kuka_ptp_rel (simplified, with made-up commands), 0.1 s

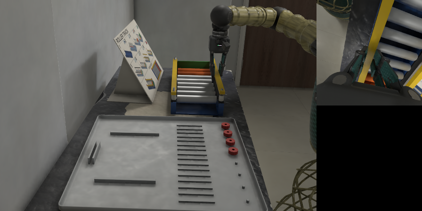R joints 126 90 65 138 -82 -97 -38, 450 -414 867, 0 0 -100, 100 -7 0, 20. Torso joints 479. Base. Camera 720 989 1335, -1 -91 -41, -100 1 1

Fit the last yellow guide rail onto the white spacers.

PTP_REL {A1 -0.15, A2 0.03, A3 -0.17, A4 0.05, A5 -0.24, A6 0.20, A7 -0.01}
GRIP(0.4)
